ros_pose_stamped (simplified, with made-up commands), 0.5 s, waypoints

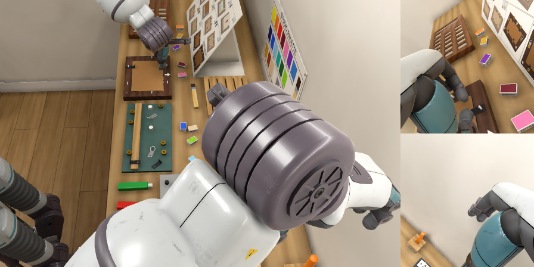R 518 -571 541, 0 0 -100, 100 0 0, 119, tips 21 -14 152, 30 130 154, 6 130 155. L 568 370 39, 2 5 -100, -16 -99 -5, 6, tips 24 -39 133, 27 -76 135, 9 -55 86. Base. Camera 285 -734 988, 25 60 -76, 94 -34 4
right_pose: {position: {x: 0.5177, y: -0.5705, z: 0.5407}, orientation: {x: -0.707, y: -0.707, z: 0.001, w: 0.000}}
right_gripper: {position: 0.1190}
right_thumb: {thumb_x: 0.0213, thumb_y: -0.0136, thumb_z: 0.1519}
right_index: {index_x: 0.0300, index_y: 0.1296, index_z: 0.1536}
right_middle: {middle_x: 0.0057, middle_y: 0.1303, middle_z: 0.1545}
left_pose: {position: {x: 0.5681, y: 0.3700, z: 0.0391}, orientation: {x: -0.996, y: 0.080, z: -0.007, w: 0.025}}
left_gripper: {position: 0.0058}
left_thumb: {thumb_x: 0.0241, thumb_y: -0.0391, thumb_z: 0.1330}
left_index: {index_x: 0.0267, index_y: -0.0757, index_z: 0.1351}
left_middle: {middle_x: 0.0090, middle_y: -0.0548, middle_z: 0.0857}
base: {forward: 0.0000, left: 0.0000, turn_left: 0.000}

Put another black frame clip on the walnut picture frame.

right_pose: {position: {x: 0.5177, y: -0.5705, z: 0.5408}, orientation: {x: -0.707, y: -0.707, z: 0.001, w: 0.000}}
left_pose: {position: {x: 0.5619, y: 0.3707, z: 0.0427}, orientation: {x: -0.996, y: 0.080, z: -0.006, w: 0.025}}
left_gripper: {position: 0.0045}
left_thumb: {thumb_x: 0.0241, thumb_y: -0.0397, thumb_z: 0.1329}
left_index: {index_x: 0.0266, index_y: -0.0760, index_z: 0.1351}
left_middle: {middle_x: 0.0089, middle_y: -0.0547, middle_z: 0.0927}
base: {forward: -0.0001, left: 0.0002, turn_left: 0.000}
